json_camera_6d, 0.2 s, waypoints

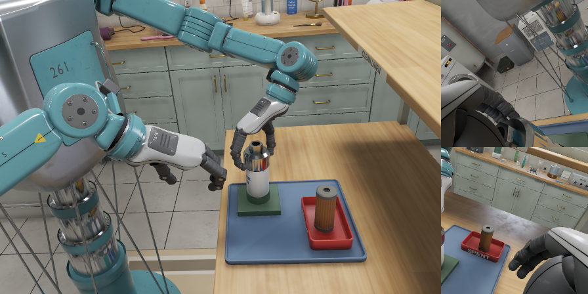R -47 53 592, 15 57 81, 98 0 -18, 55, tips 15 12 124, 21 82 125, 4 82 125. L 77 21 806, 8 86 51, 85 -33 41, 66, tips 15 -5 125, 21 -86 126, 4 -86 126. Base. Camera 1378, -9 -85 -51
{"right": {"position": [-0.047, 0.053, 0.592], "rotation": [0.106, -0.822, 0.559, 0.983, 0.004, -0.181], "gripper": 0.055, "thumb": [0.015, 0.012, 0.124], "index": [0.021, 0.082, 0.125], "middle": [0.004, 0.082, 0.125]}, "left": {"position": [0.077, 0.021, 0.806], "rotation": [-0.517, -0.399, 0.757, 0.852, -0.326, 0.409], "gripper": 0.066, "thumb": [0.015, -0.005, 0.125], "index": [0.021, -0.086, 0.126], "middle": [0.004, -0.086, 0.126]}, "base": [0.000, 0.000, 0.000]}

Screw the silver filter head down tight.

{"right": {"position": [-0.047, 0.052, 0.592], "rotation": [0.106, -0.822, 0.559, 0.983, 0.004, -0.181], "gripper": 0.056, "thumb": [0.015, 0.011, 0.124], "index": [0.021, 0.082, 0.125], "middle": [0.005, 0.082, 0.125]}, "left": {"position": [0.077, 0.021, 0.806], "rotation": [-0.599, -0.364, 0.713, 0.796, -0.365, 0.483], "gripper": 0.067, "thumb": [0.015, -0.006, 0.125], "index": [0.021, -0.087, 0.126], "middle": [0.004, -0.088, 0.126]}, "base": [0.000, 0.000, 0.000]}
